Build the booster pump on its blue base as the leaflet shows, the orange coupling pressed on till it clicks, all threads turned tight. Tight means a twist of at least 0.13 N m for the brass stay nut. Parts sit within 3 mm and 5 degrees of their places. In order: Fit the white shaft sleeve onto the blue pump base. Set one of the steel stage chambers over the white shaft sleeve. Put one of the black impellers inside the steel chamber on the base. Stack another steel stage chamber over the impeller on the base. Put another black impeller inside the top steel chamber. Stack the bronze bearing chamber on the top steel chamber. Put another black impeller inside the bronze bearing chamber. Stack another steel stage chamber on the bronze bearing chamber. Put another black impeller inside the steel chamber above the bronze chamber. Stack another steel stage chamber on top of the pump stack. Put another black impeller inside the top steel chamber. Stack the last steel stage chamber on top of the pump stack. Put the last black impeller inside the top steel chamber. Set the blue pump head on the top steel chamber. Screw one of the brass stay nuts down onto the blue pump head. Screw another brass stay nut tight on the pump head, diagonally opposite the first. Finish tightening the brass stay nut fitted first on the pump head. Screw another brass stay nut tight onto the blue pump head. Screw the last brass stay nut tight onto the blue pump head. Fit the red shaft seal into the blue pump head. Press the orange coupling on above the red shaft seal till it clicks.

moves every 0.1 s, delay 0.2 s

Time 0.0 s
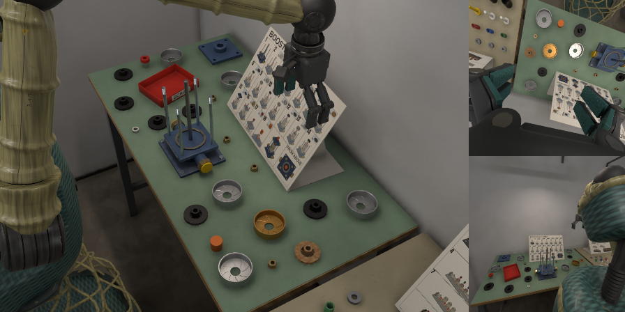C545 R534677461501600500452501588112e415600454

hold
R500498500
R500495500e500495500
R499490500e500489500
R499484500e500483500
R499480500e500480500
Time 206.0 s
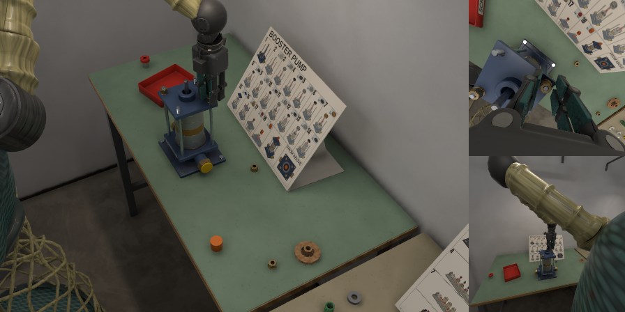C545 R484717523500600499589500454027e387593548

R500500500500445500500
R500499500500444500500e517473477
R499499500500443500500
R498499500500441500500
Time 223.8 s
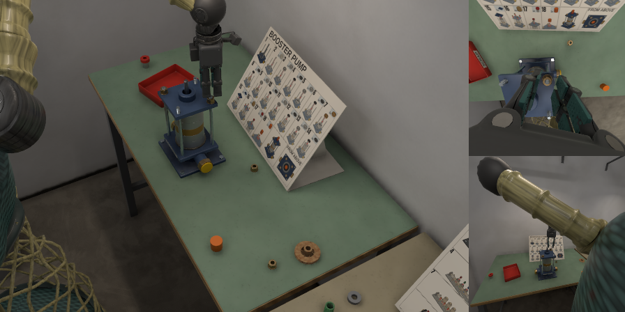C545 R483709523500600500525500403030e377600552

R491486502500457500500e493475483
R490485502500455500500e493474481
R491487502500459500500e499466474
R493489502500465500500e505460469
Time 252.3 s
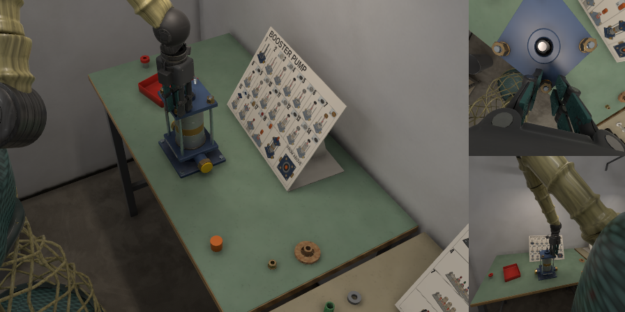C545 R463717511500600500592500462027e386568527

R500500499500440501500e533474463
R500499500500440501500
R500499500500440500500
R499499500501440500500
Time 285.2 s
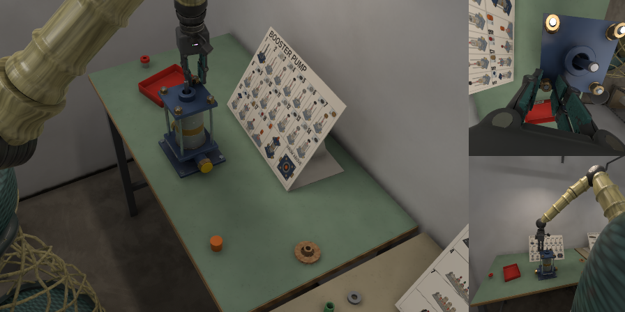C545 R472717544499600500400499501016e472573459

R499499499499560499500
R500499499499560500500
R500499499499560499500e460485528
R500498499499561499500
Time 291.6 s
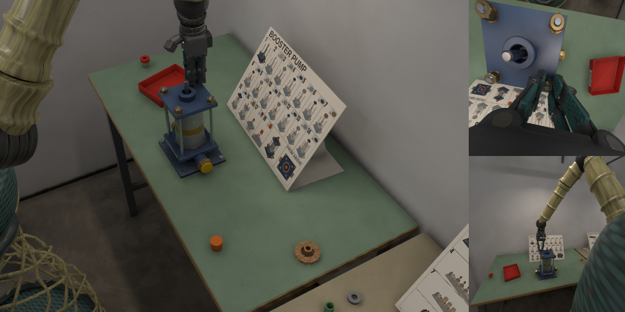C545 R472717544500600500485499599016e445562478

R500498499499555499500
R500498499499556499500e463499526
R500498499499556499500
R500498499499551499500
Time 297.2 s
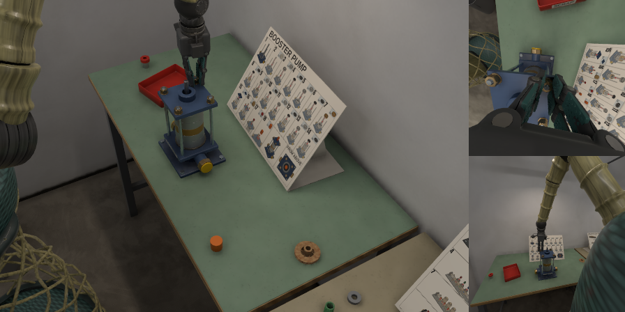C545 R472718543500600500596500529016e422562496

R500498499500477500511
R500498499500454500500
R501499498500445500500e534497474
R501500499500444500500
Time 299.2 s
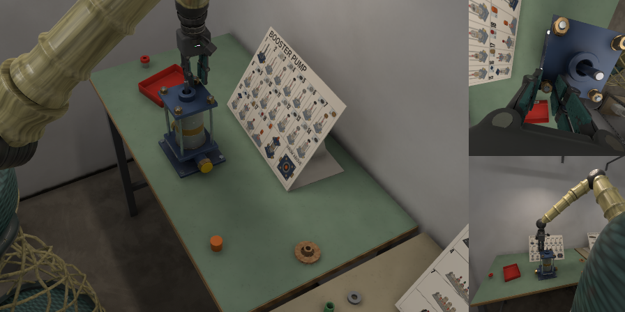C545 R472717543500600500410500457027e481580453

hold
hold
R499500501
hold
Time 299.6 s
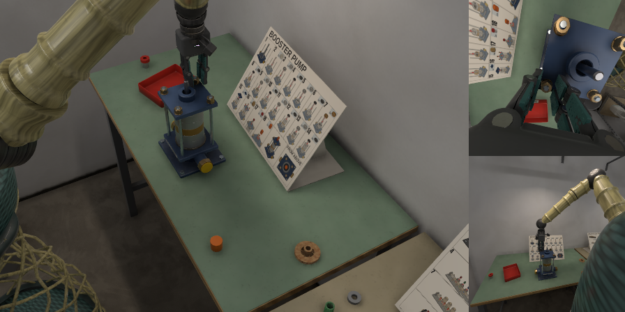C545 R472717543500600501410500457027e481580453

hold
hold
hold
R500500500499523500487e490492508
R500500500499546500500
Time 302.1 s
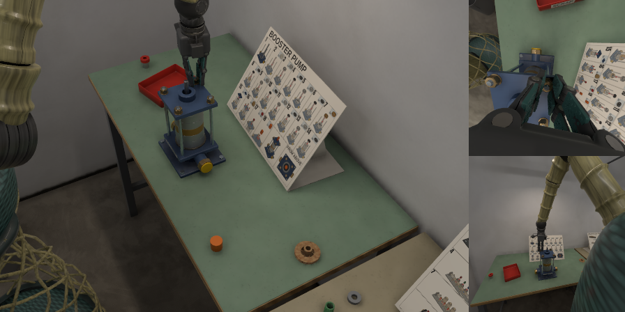C545 R472718543499600500596501529016e422562496

R500499499500440501500
R500500499501439501500
R499500501501439500500e539503471
R499500500500440500500
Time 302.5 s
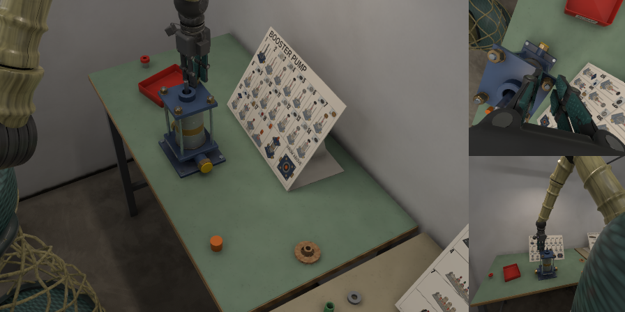C545 R472717543500600500555501584027e436561485

R500500499500441500500
R500500500500441501500e541511471
R499500500500440501500
R500500500500444501500
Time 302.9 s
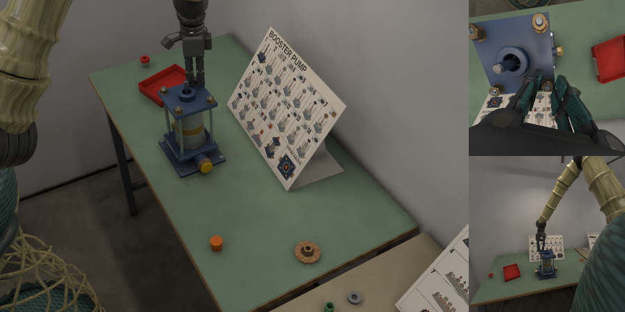C545 R472717543500600500459500591027e452564473

R500500500500465500500
hold
hold
hold
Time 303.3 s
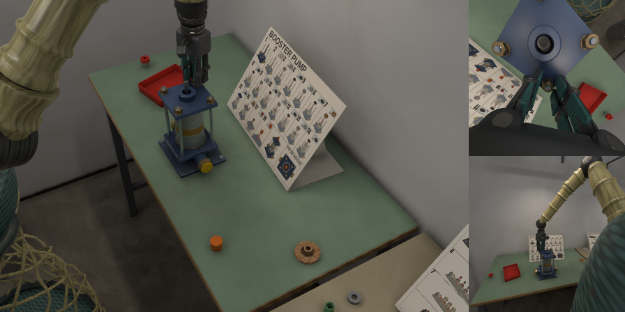C545 R472717543500600500418500557027e462568466

hold
hold
R499500500500524500488e488494508
R499499500500548500500
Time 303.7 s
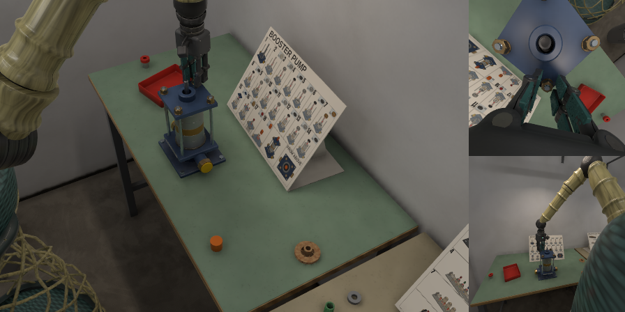C545 R472717543500600500418500557027e462568467

R499499501500558499500
R500499499500558499500
R500499499500558499500e463490526
R500499499499558500500
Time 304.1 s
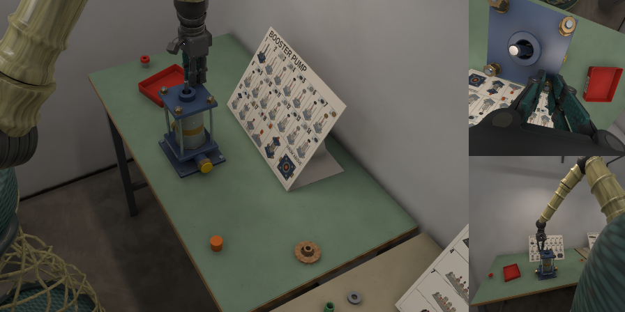C545 R472718544500600500471500596016e448563477

R500499499499558500500
R500498499499558499500
R500499499499559499500e459500529
R500499499499559499497
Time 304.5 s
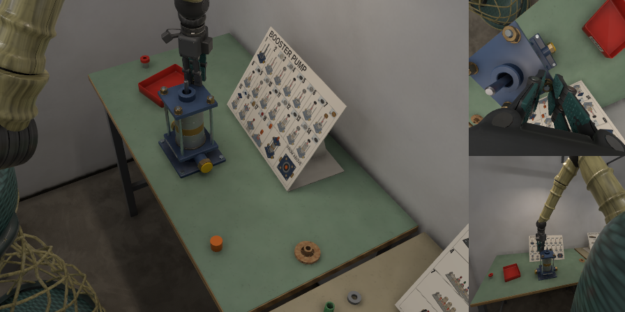C545 R472718544499600501553500585017e433561487

R500499499499560499505e461504528
R500499500499561499500
R500499500499562500500
R500499500499555500507
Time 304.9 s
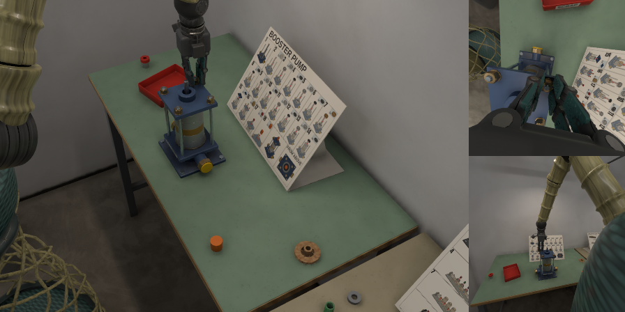C545 R472718544500600501599500516018e418562499

R500499500499534499500
hold
hold
R501499500500501500500
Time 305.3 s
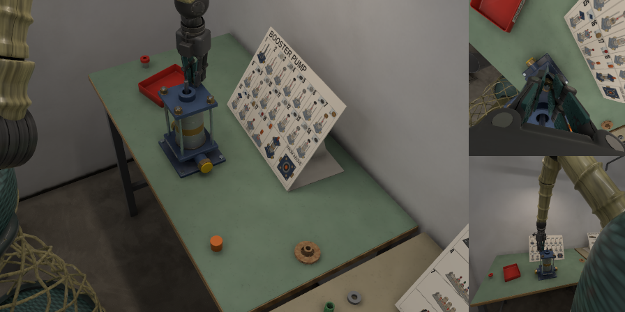C545 R472718543500600500588500453016e407566507

hold
hold
R500499500500513500500
R500499500500525500500e486506509
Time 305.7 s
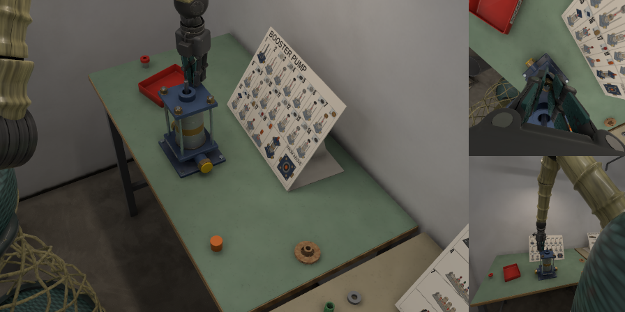C545 R472718543500600500588500452016e407566507

R500499500500520499500
hold
R501499500500503500500
hold
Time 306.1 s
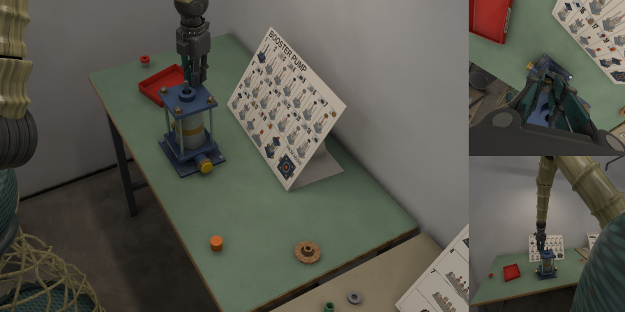C545 R472718543500600500575500434018e403567509

hold
R500499500500502500512
hold
hold
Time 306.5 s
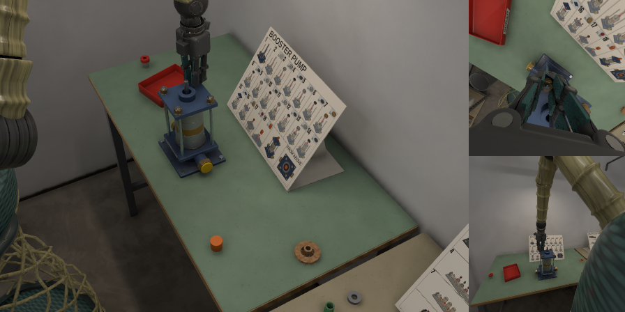C545 R472718543500600500575500434018e403567509

R500500500
hold
hold
hold
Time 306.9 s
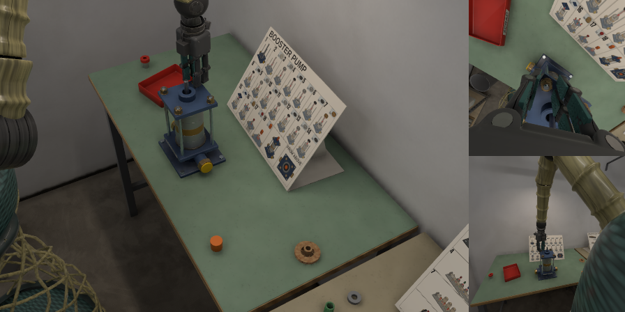C545 R472718543500600500574500433030e403568510

R499490500
R499481501500499500500
R497480503500497500500
R496485506500494500500
R494492513500489500500
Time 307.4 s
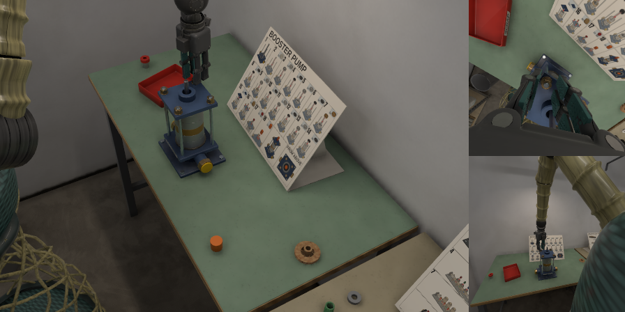C545 R472712544500600500575500433030e399565507

R490498519500484500500
R486502525500479500500
R483502531500473500500
R479503539500466500500
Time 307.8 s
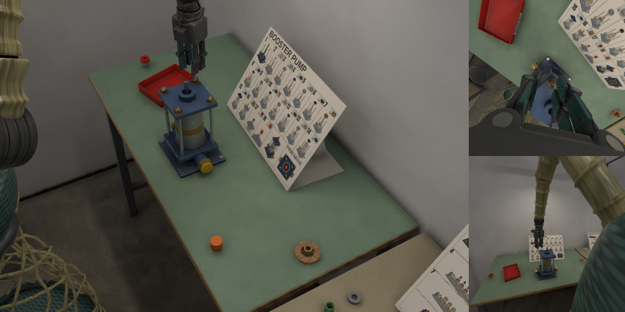C545 R467710551500600500588500453030e398565507

R475504546500460500500e511504504
R473506551501455501500e515506506
R473508552501453501500e516510509
R473513550501453500500e518515513
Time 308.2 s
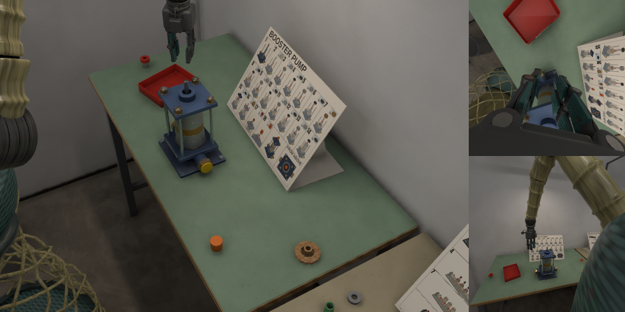C545 R459711568500600499600500500030e401567510

R474517549501454500500e520519515
R474522548501454501500
R475526546500453501500
R476531545500453501500
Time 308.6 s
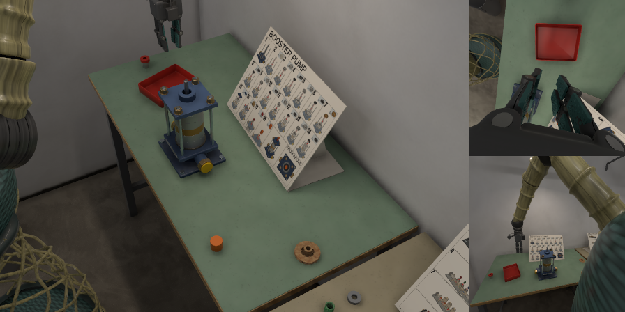C545 R447717589500600500577500564030e409575516

R476534544501453501500
R477536543501453501500
R477537542501453500500e520543525
R477538542501454500500
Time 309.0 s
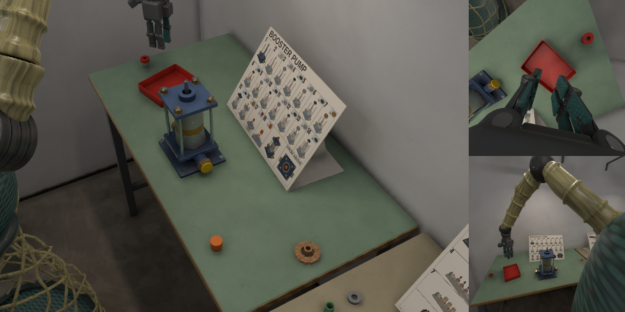C545 R437730609500600499517501599030e417591527

R478537541501455501500
R480534538501458501500
R482530533501463501500
R485525528501469500500
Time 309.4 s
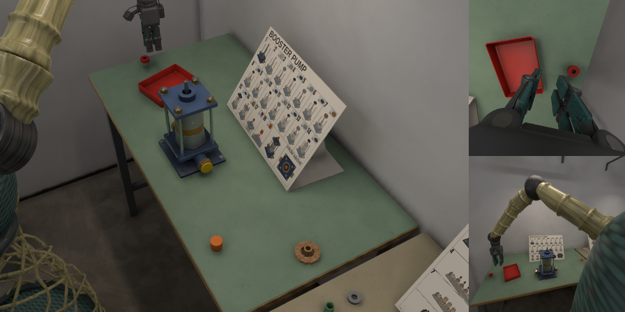C545 R427746627500600499451501587030e423611538

R488521522501475500500
R490515516501482500500
R494511511501487500500
R496505505
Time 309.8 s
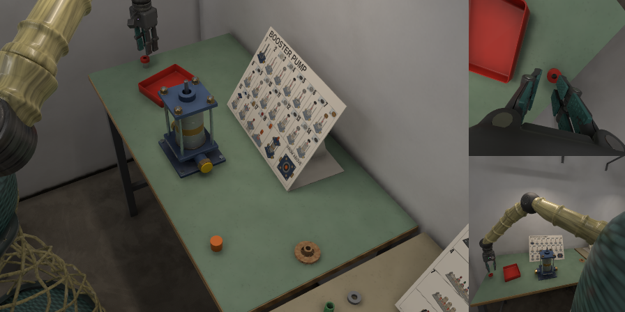C545 R421756638500600499419501559030e423626543

hold
R500500500500500500500
hold
hold
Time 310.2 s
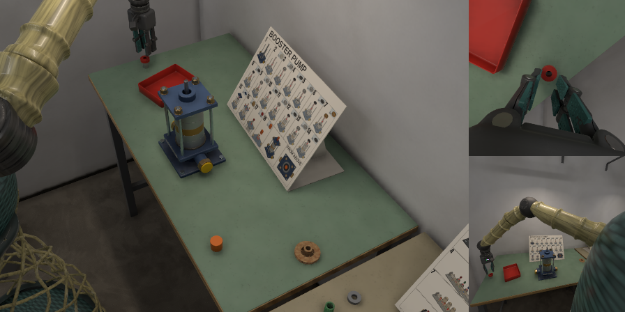C545 R420758640500600500414500552030e423628544

hold
hold
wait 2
R497506496500500500520
R495512492
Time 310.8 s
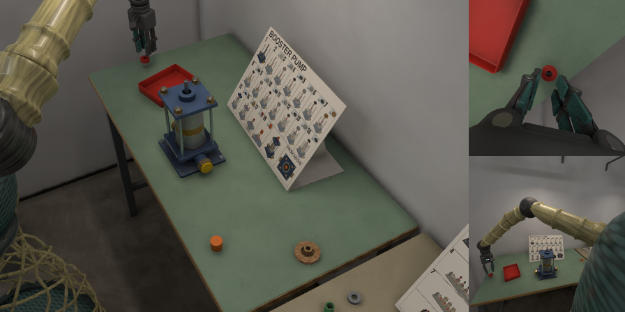C545 R420758640500600500414500552030e423628544

R495517491
R496516493
R497511496
hold
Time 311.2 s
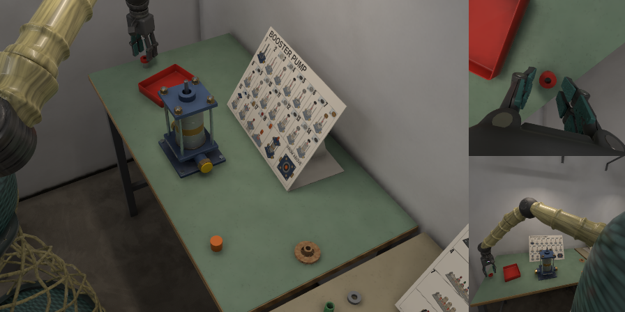C545 R418763638500600500414500552050e422630545

hold
hold
hold
hold
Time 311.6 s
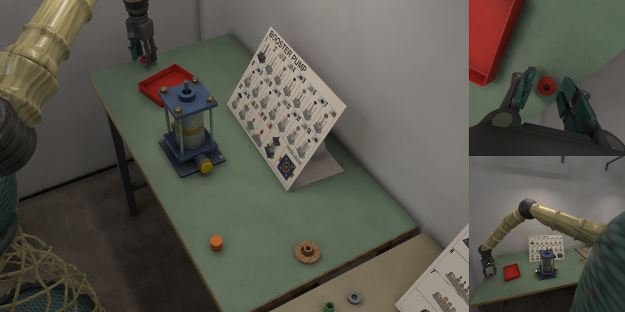C545 R418765637500600500414500552050e422630545

R500499500500500500472
hold
hold
hold
hold
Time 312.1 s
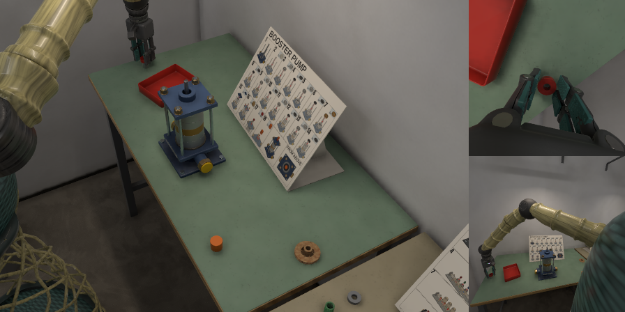C545 R418765637500600500414500552031e422630545

hold
R500492499
R501476497e506482492
R506462488e511466485
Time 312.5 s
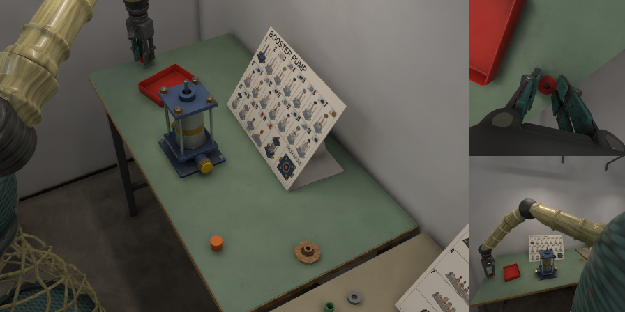C545 R418764637500600500414500552030e422629545

R514457472e515453477
R521458460500500501500
R523461453
R525463451
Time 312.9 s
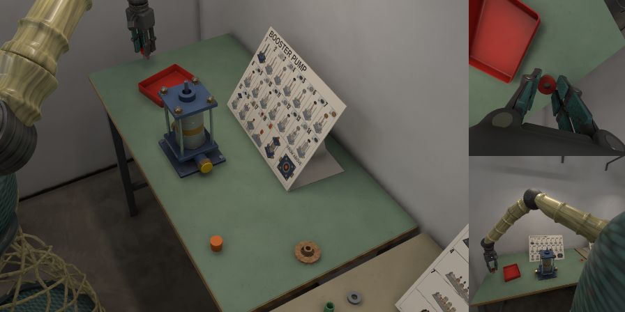C545 R423747627500600501414500552030e428611535

R525463450
R524463450
R524463450
R525465450e519462455
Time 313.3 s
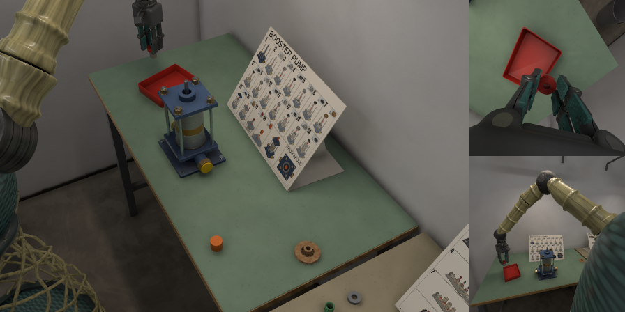C545 R433731606500600501414499551030e436590519

R525466449e520465452
R526467448
R526469447
R526471446
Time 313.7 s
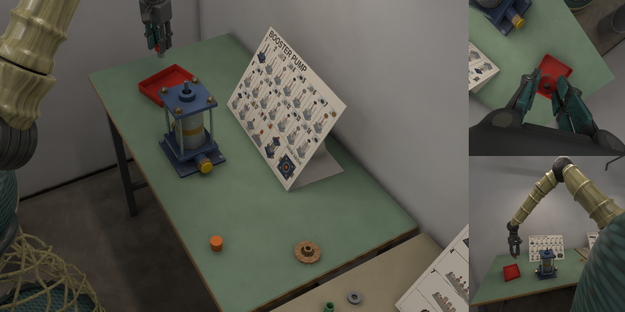C545 R444717584500600501414499552030e443574498

R527474445
R528476445e516479445
R527478445e516482444
R526480447
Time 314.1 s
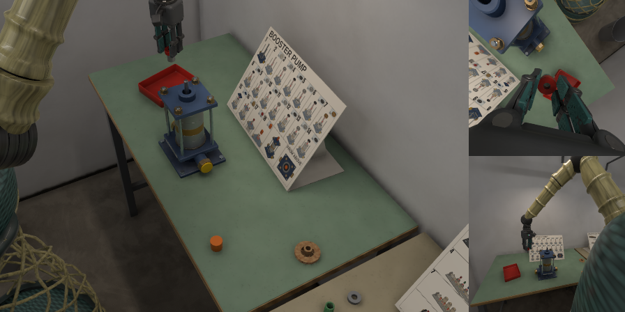C545 R455706561500600501414499552030e450563475

R523482452
R520485459
R516487467
R513490474
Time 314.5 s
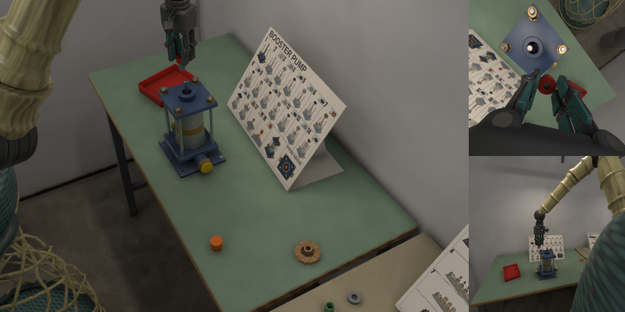C545 R465698540500600501414499551030e454557454

R510493481
R506496489
hold
R500500500
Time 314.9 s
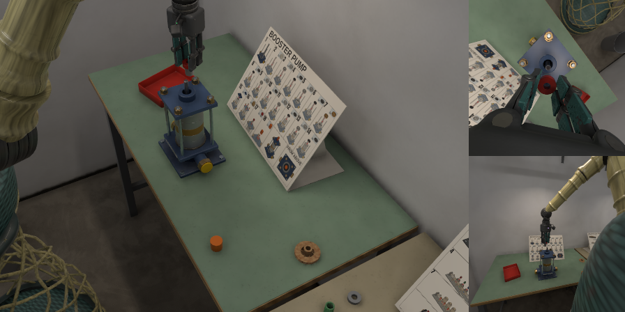C545 R470695532500600500414500552030e454555445

hold
hold
hold
hold
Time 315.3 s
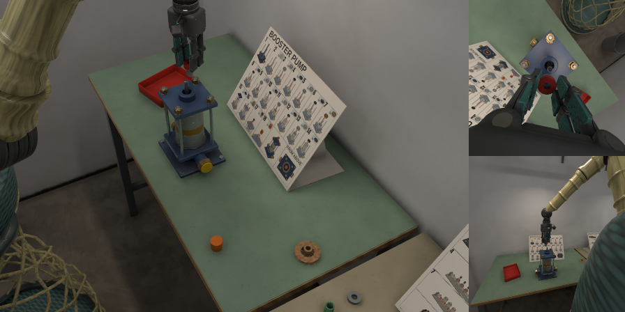C545 R470695531500600500414500552030e454555445

hold
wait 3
R496499495e502500494
R493500491e500499491
R493501490e497498493
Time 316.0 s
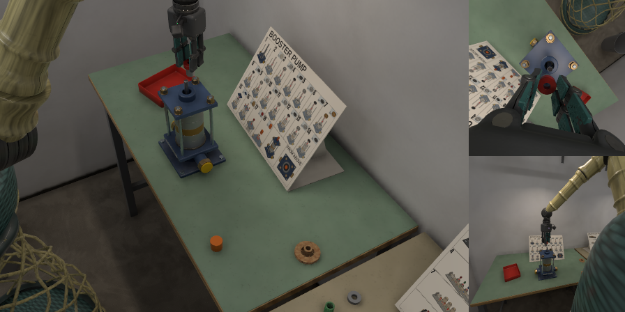C545 R469695531500600500414500552030e454555444

R494502492e497498496
R496504496e499499500
R498507498
R499509499
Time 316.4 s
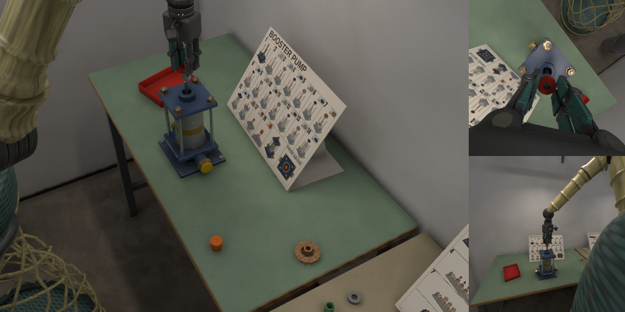C545 R467696528500600500414500552030e453555442

R500510500
R500514500
R499517500
R499516500
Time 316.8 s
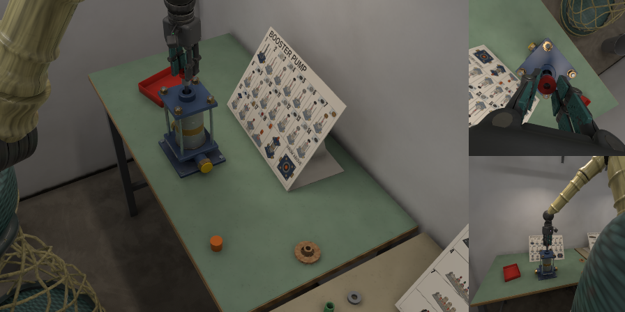C545 R467701527500600500414500552030e454556446

R500512500
R500513500
R499515500
R500514501
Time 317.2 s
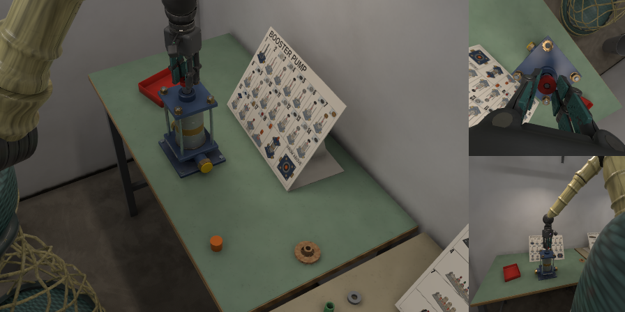C545 R467707527500600500414500552030e456558451

R500511500
R499506500
hold
hold
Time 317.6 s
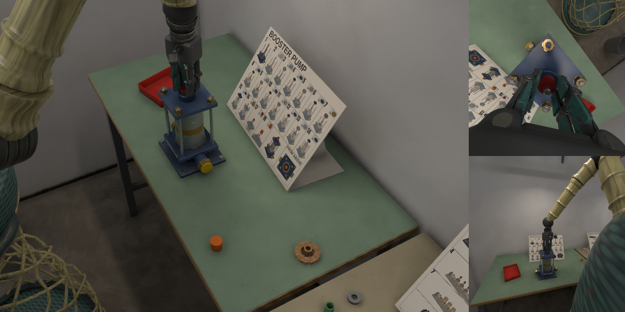C545 R467712527500600500414500552030e456559455

hold
hold
R500500500500500500518
hold
hold
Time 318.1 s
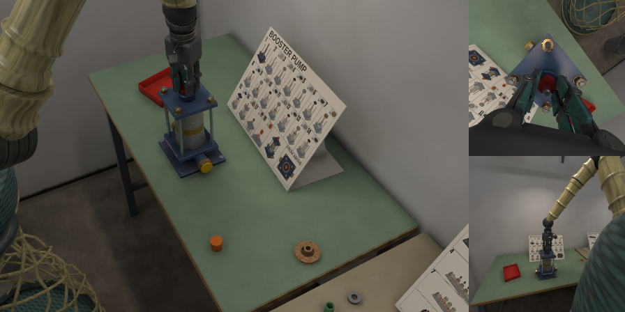C545 R467712527500600500414500552031e456559455

hold
hold
hold
R499487500
R499474500e498492477
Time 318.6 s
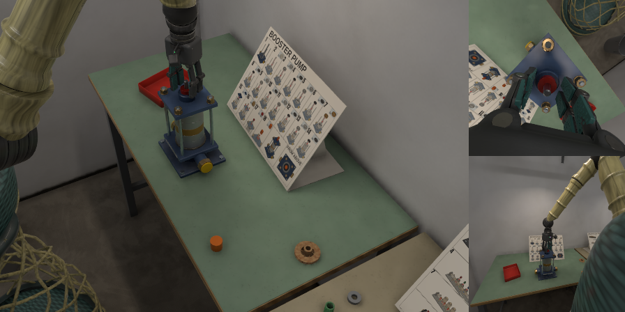C545 R467713527500600500414500552048e456559455

R500469498
R501474493500501500500
R505486485500502500500
R507497475500504500500
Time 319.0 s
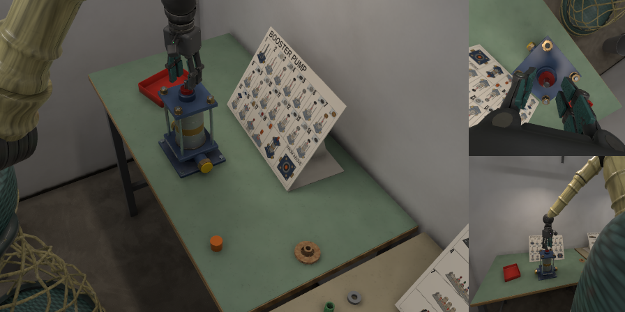C545 R467702527500600500414500552048e454556445

R509502466500505500500
R511502459500505500500
R513504450499507500500e499497464
R515509442499508500500e491493471
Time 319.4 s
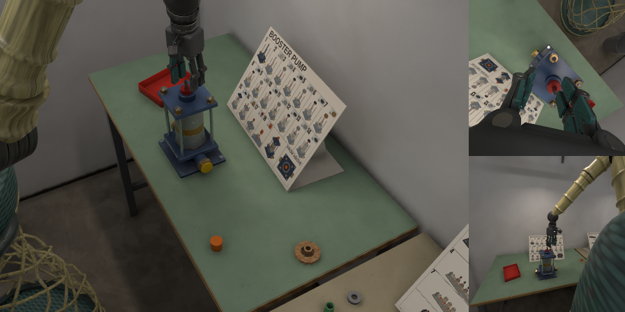C545 R471701515500600501418500557048e453554434

R517518439499509500500e485491488
R516527442499510500500e491494500
R514537447499510500500e505503510
R514545451499509499500e516510518
